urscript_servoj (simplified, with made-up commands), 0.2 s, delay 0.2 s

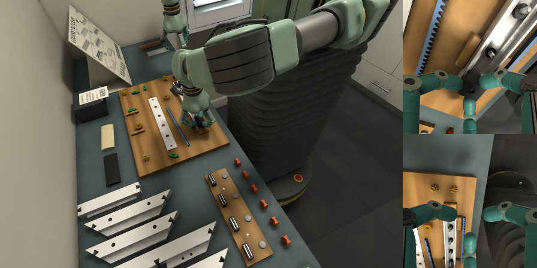R joints 90 64 -91 135 -126 109 61, 350 -280 905, 0 0 -100, -90 43 0, 38, tips 0 -27 133, 23 14 133, -23 14 132. L joints 98 18 -121 113 -110 71 -46, 402 60 807, -5 0 -100, -47 -88 2, 25, tips 0 22 133, 16 -9 132, -17 -10 133. Torso joints 322. Base. Camera 550 561 1368, -18 -62 -77, -92 38 -8
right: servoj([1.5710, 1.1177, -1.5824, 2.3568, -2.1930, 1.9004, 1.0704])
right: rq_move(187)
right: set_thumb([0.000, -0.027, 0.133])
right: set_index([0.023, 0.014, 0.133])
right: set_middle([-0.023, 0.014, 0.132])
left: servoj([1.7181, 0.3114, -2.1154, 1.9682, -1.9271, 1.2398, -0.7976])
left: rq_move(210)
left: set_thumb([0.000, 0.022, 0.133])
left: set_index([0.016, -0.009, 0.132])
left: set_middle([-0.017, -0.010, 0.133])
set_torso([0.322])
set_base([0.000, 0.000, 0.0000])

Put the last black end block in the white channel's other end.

right: rq_move(186)
right: set_index([0.024, 0.014, 0.133])
left: servoj([1.7092, 0.3089, -2.1195, 1.9634, -1.9364, 1.2343, -0.7926])
left: rq_move(236)
left: set_thumb([0.000, 0.018, 0.131])
left: set_index([0.015, -0.009, 0.131])
left: set_middle([-0.013, -0.005, 0.130])
set_base([0.000, 0.000, 0.0002])
